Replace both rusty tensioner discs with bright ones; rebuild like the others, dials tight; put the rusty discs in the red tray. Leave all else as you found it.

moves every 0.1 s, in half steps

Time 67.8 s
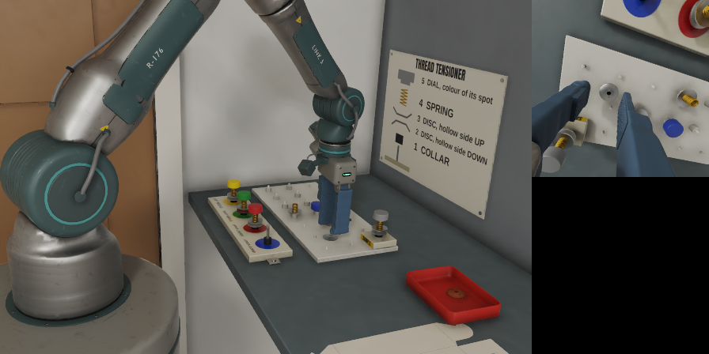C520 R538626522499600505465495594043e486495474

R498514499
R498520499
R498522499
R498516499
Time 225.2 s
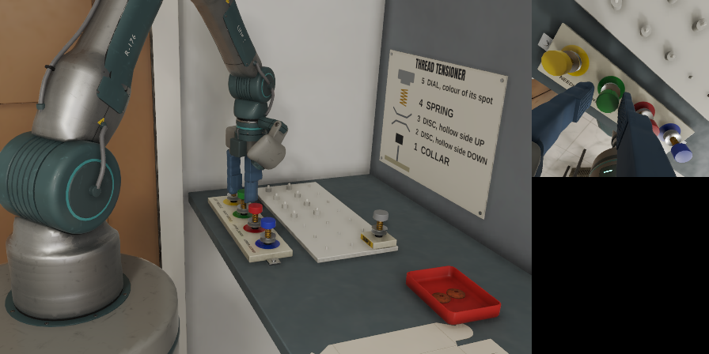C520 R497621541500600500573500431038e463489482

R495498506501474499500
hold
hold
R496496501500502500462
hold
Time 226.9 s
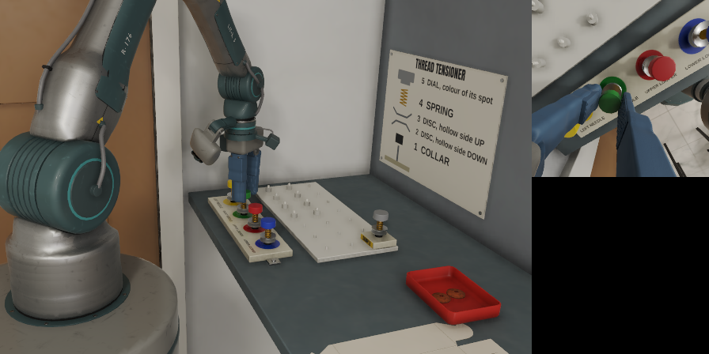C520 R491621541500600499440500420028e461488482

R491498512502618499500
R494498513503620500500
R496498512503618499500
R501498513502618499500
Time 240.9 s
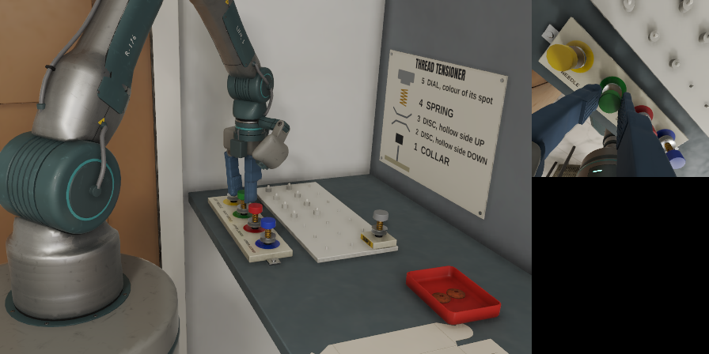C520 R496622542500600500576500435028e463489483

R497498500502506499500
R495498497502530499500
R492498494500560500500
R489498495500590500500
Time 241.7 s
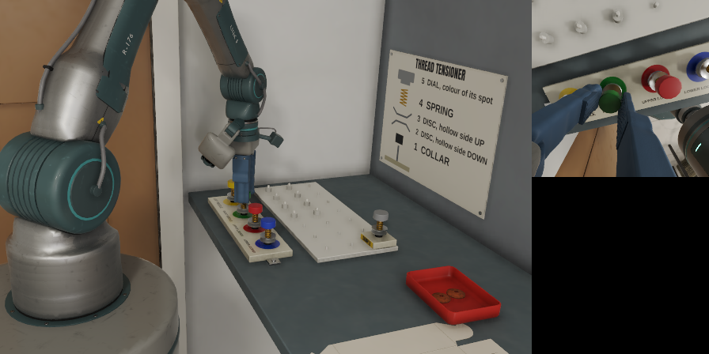C520 R492622541500600500469500405028e461488482

R487498505502618500500
R488498508502620499500
R490498510502618499500
R494498510503618500500
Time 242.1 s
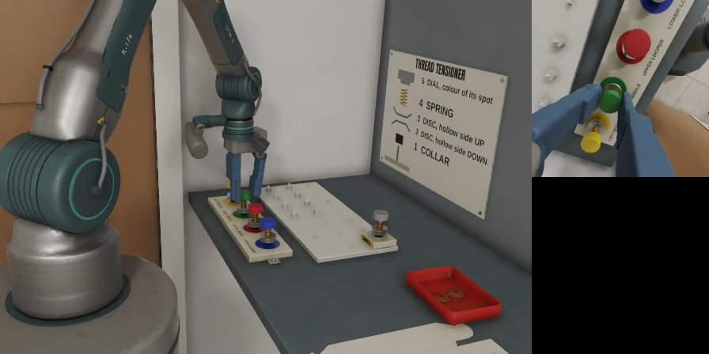C520 R490622543500600499407500463028e460488483

R496498512503618499500
R499498512502618499500
R504498512502618498500
R506498509502618498500
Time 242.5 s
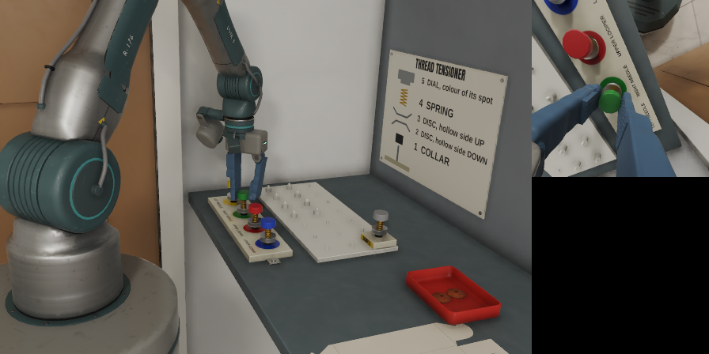C520 R490622546500600500413500549028e460489485

R508498508501618497500
R511498505499618498500
R511498502499618499500
R512498500499618497500
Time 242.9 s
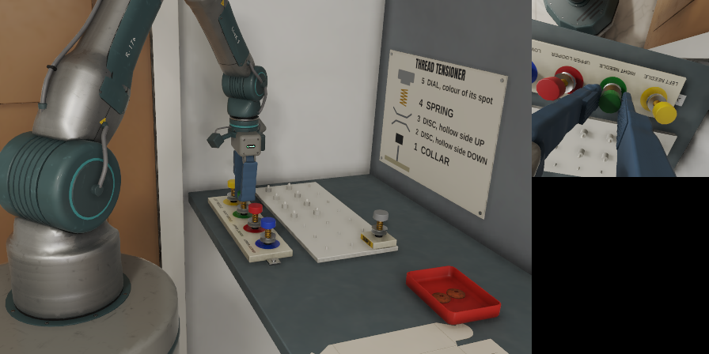C520 R493622548499600500482499598028e462490486

R511498497499618498500
R511498493498618498500
R511498490500618498500
R508498488499618498500
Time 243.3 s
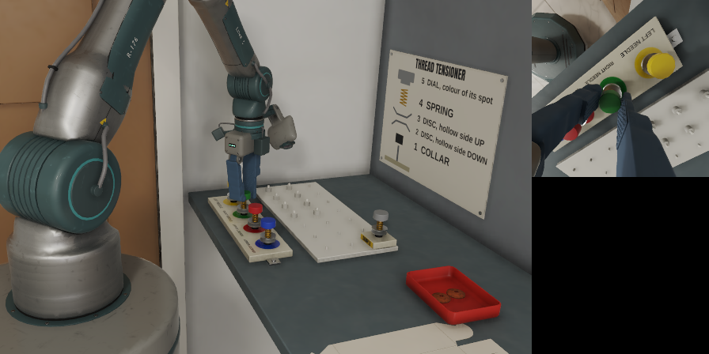C520 R496622547500600501564499577028e463491485

R506498487499618498500
R502498486499618499500
R500498484498614499500
R498498487498598499500
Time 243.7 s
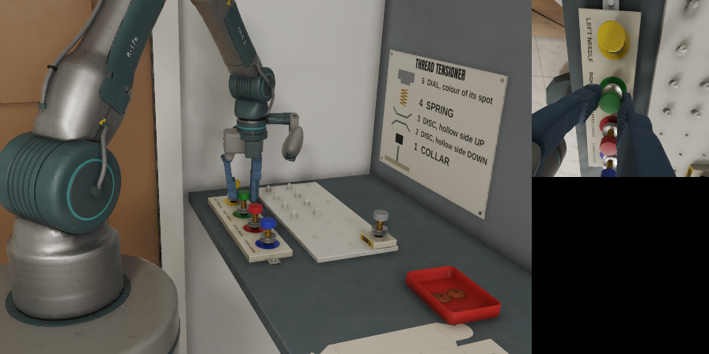C520 R497622544500600501600500502028e464490484

R497498490498578500500
R496498494500544500500
R497498496500516500500
hold
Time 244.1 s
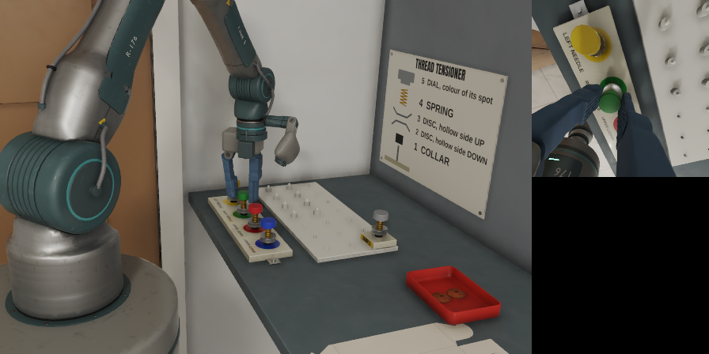C520 R497622543500600500597500474028e463490484

hold
R498498499500500500510
hold
hold
R496496499
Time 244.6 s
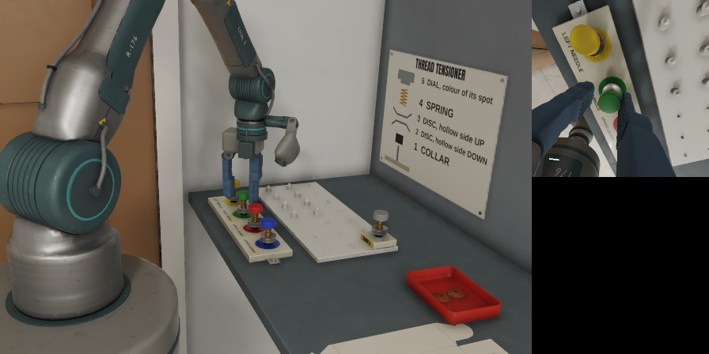C520 R497622543500600500597500474038e464490484

hold
R501496498
R504496499500490500500
R505496505500450500500
R501498514500406500500
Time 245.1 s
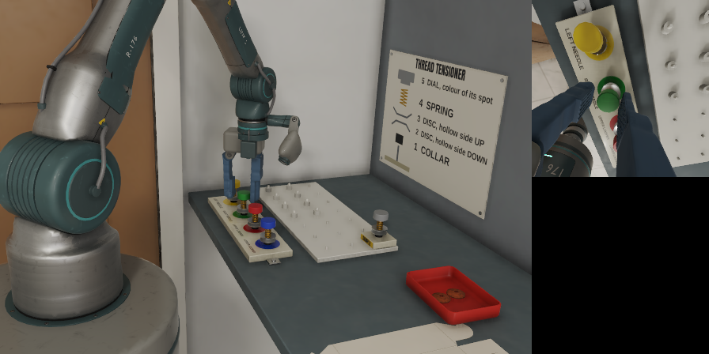C520 R498622543500600500599500489038e464490484

R496498517500384500500
R492498515500382500500
R489496513500382500500
R486496512500380500500
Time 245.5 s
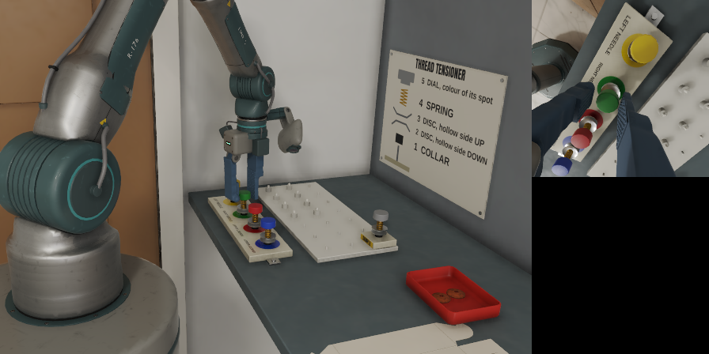C520 R497622547500600500572500569038e464491486

R483498509501380501500
R482498505501382502500
R480498499500382500500
R479498497500380500500
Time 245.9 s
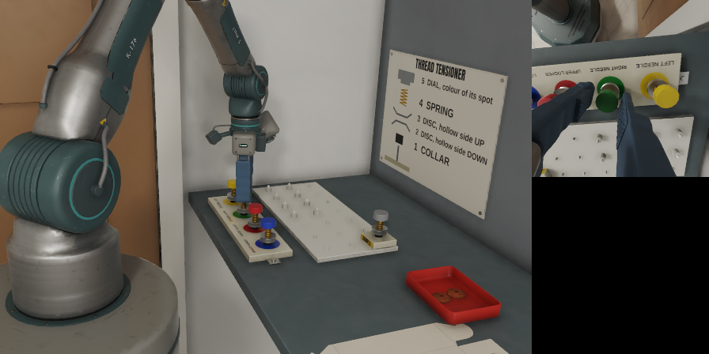C520 R493622548500600500492500600038e462491487

R483498492502380500500
R485498489501382503500
R486496485499382502500
R488498483500382500500
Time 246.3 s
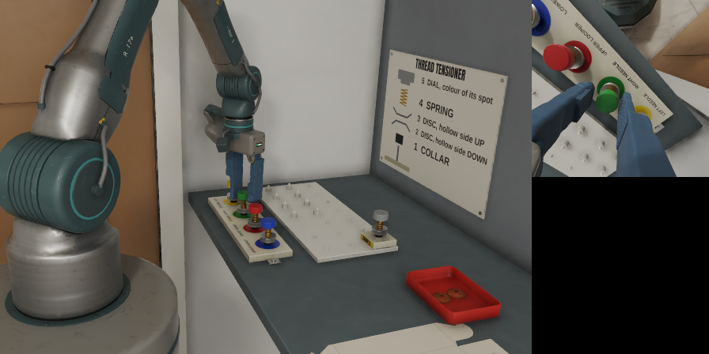C520 R490622547500600500418500557038e460489485

R492498481500380500500
R496498480500380500500
R503498479500382500500
R505498480498382502500
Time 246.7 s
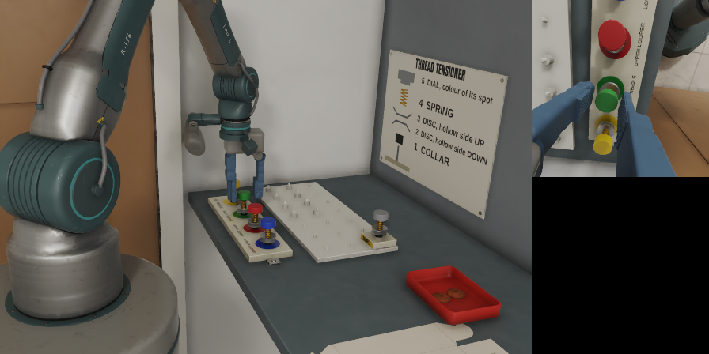C520 R489622543501600501404501472038e460488483

R509498484498380501500
R512498486500380500500
R515498486500382500500
R516496491500382500500
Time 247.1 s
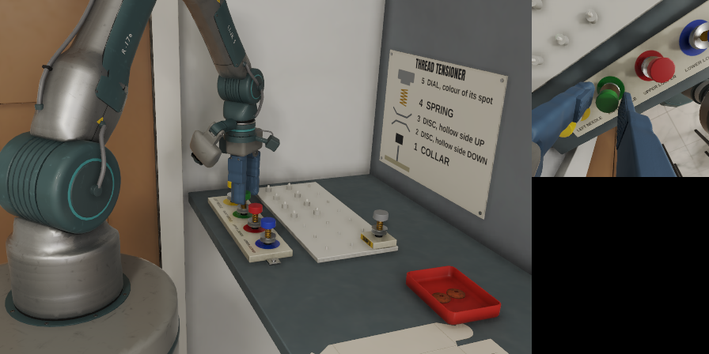C520 R492622540500600500462500408038e461487482

R516498498500382500500
R516498499500380500500
R516498503500380500500
R514496508500388500500
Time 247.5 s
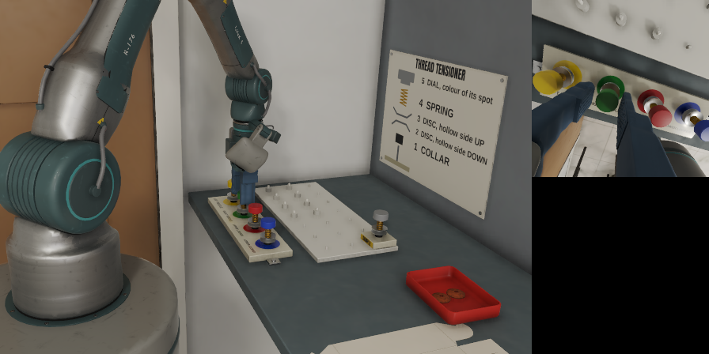C520 R495622540500600500548501412038e463488482

R505498507501430498500
R496498507
hold
R497496500499500499500
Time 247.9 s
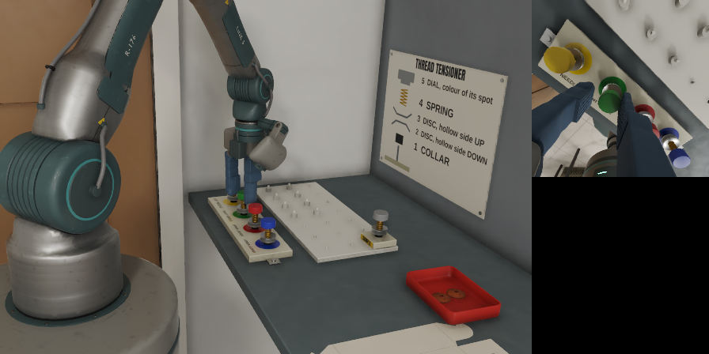C520 R496622541500600500572500431038e463489483

hold
hold
R497496500501500501462
hold
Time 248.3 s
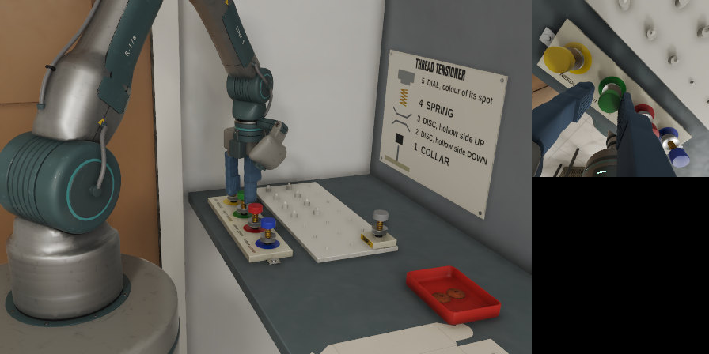C520 R496622541500600500573500431038e463489483

hold
hold
hold
hold
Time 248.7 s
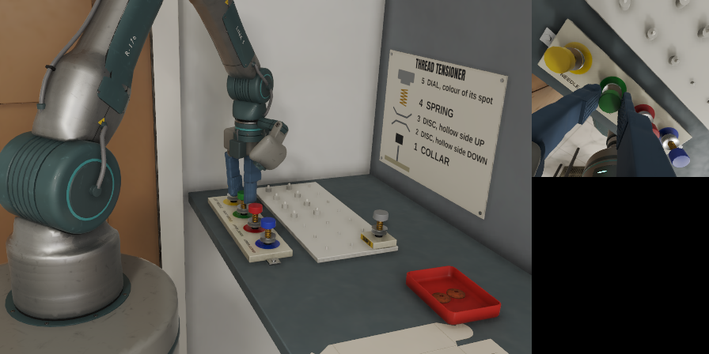C520 R496622541500600500573500431028e463489483

R497498500501504499500
R496498498501516499500
R494498497500534500500
R491498497500564500500
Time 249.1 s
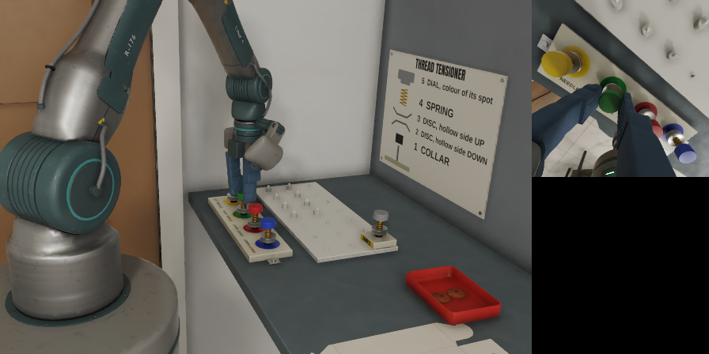C520 R496622541501600500563500423028e463489483

R488498496500592500500
R486498496500608500500
R485498499500614500500
R486498502502616500500
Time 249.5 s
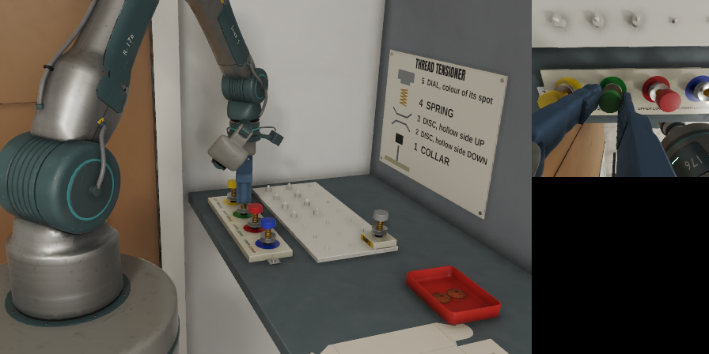C520 R493622540500600500494500400028e462488482

R486498505502616500500
R488498508502616499500
R490498507502616499500
R492498509502616499500
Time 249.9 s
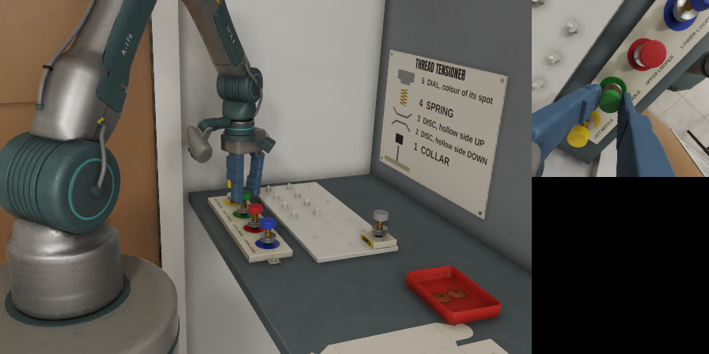C520 R490622542500600500420500439028e460488483

R494498511501616498500
R497498512503614499500
R502498511502614498500
R504498510502616498500
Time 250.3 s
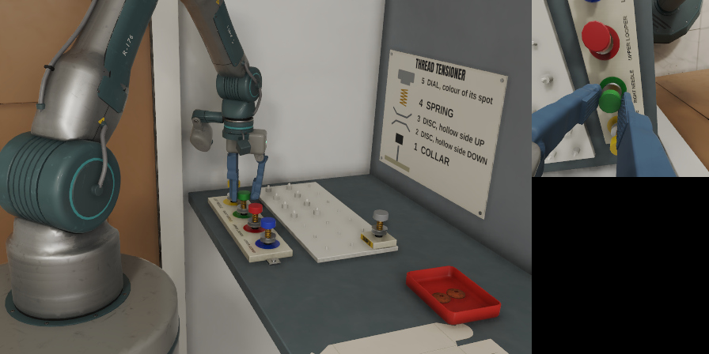C520 R490622545500600500402500521028e460489484

R506496509500616498500
R508496507499614498500
R509496506500614497500
R511496502500616497500
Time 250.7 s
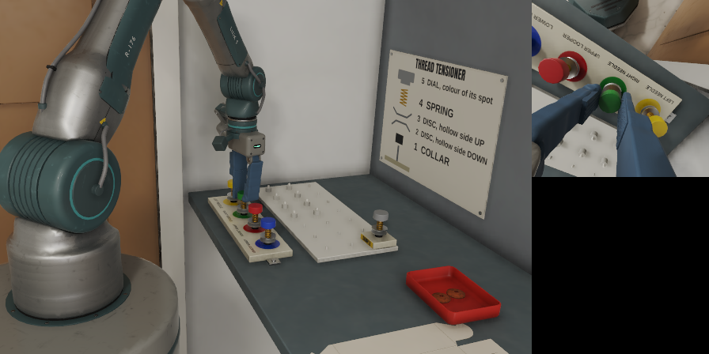C520 R492622547499600500452499588028e461490486

R512496500499616497500
R511496497499616498500
R511496493498614498500
R509496491498614498500
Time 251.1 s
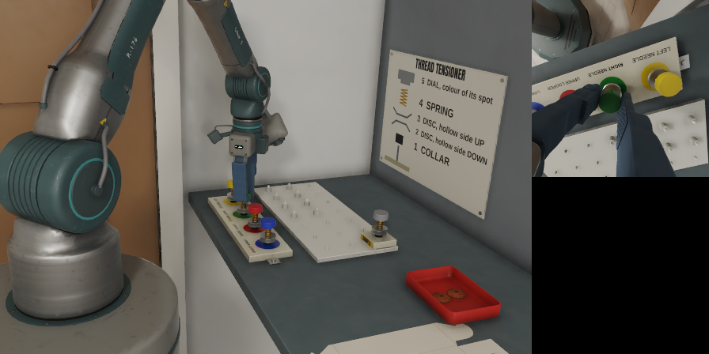C520 R495622547500600501535499594028e463491486

R508496488497614499500
R506496487498616501500
R503496486500618500500
R500496486498614499500
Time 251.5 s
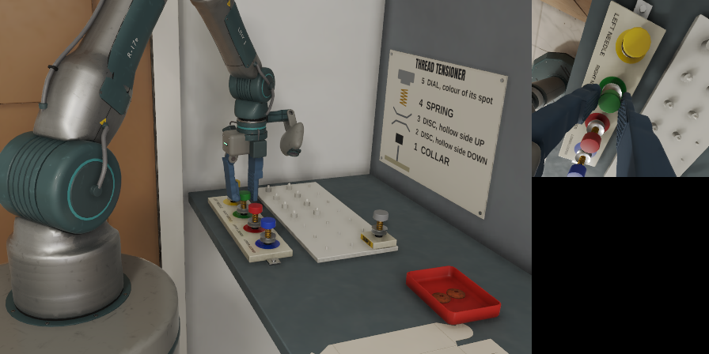C520 R497622545501600501593499536029e464490484

R497496486497604501500
R496494487500580502500
R496494490500552502500
R495494495500528502500
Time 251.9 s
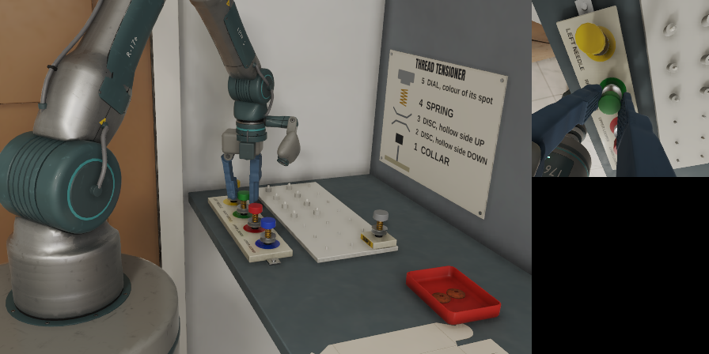C520 R497623543501600500598499480028e463490484

hold
hold
R497494497500504500511
hold
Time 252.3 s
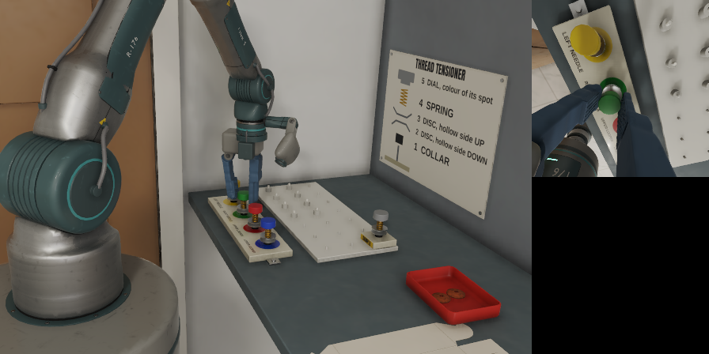C520 R497623543501600500597499475028e464490484

hold
R496494499
hold
hold
R500496500
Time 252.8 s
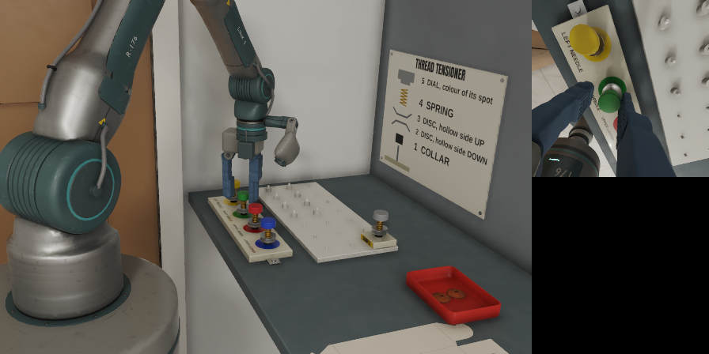C520 R497622543501600500596500474039e463490484

R504496499
R503490497
R499480498500498500500
R497466497500492500500
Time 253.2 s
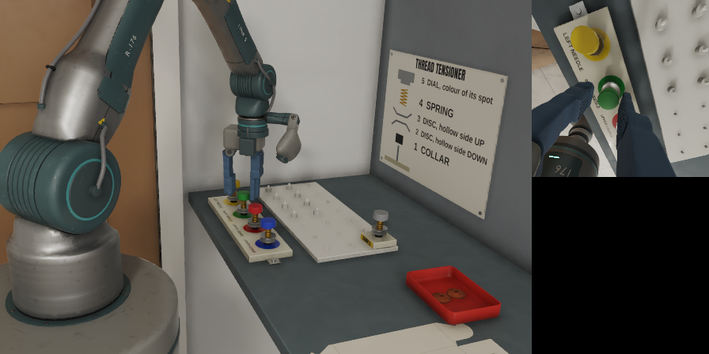C520 R497620543500600500597500475039e463489483

R497456495501482498540
R494460491500460494540
R489470488500436492540
R486480486500420488540
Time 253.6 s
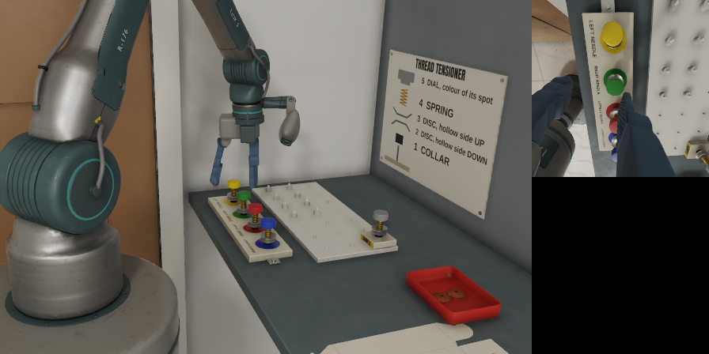C520 R496612541505600502599495511077e459485478

R486484482498410486525
R487486480496406485500
R487488481495406484500
R487486482491406482500
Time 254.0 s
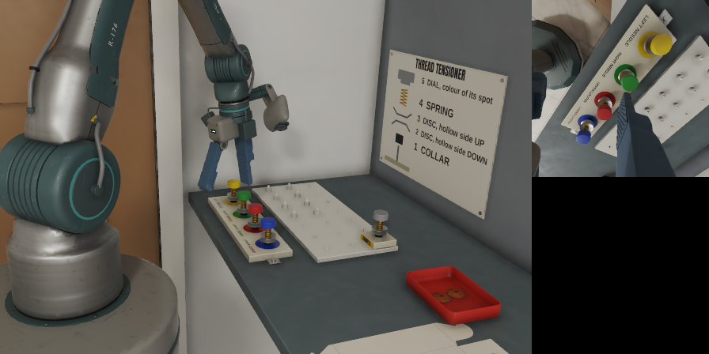C520 R493610537515599505568486572090e454480472

R486486482488406482500
R486488483487408482500
R487486482485410481500
R487486482483414482500
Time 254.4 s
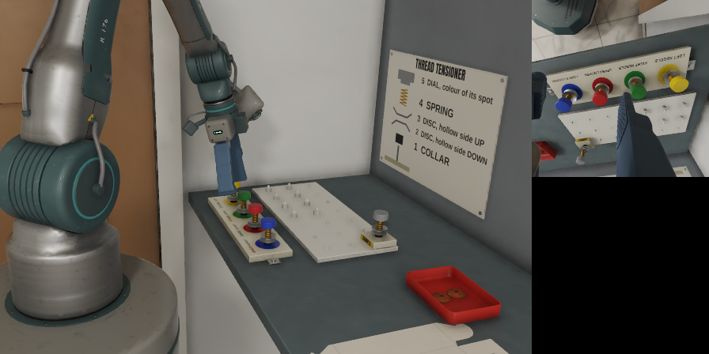C520 R491607534524597508504490599090e449477467

R488488484483422484500
R489492489487442487500
R493494493493464491500
R497496495497484495500
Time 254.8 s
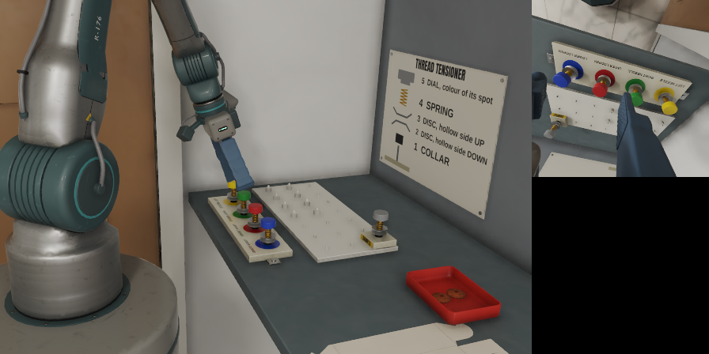C520 R489606532529595511466499594090e446476463

hold
hold
hold
hold
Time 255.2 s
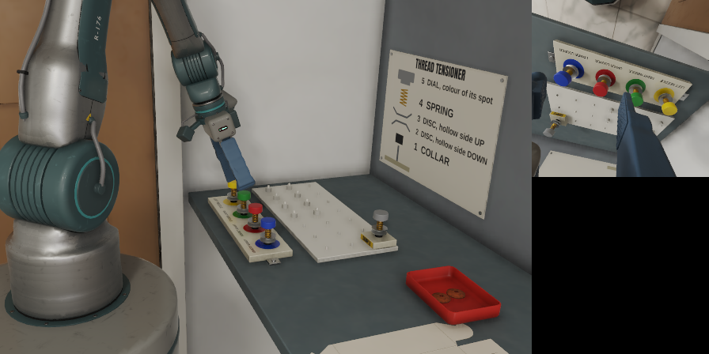C520 R489606532529595511465500594090e446475463

hold
R501498498
hold
hold
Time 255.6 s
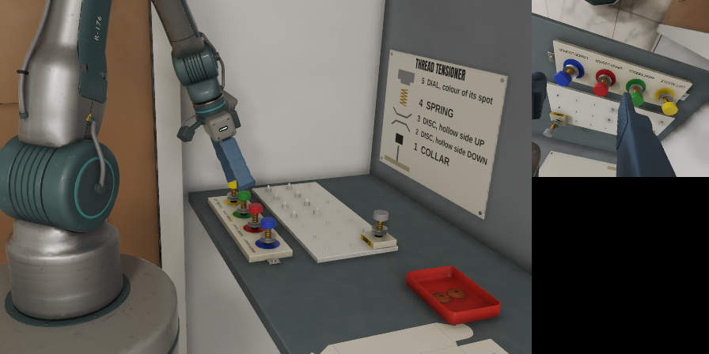C520 R489606532529595511466500594090e446475463

hold
hold
hold
hold
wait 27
done
